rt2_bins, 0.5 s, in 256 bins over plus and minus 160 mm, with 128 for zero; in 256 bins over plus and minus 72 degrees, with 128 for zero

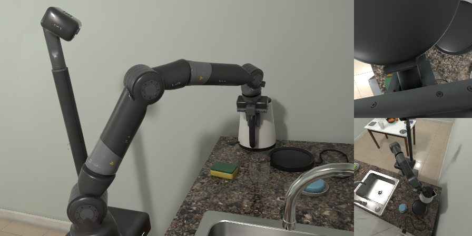R 502 505 180, -1 33 -95, 100 -1 -1, 24. Camera 669 -656 657, -37 86 -35, 93 35 -10

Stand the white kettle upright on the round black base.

0 205 108 125 129 128 128 255
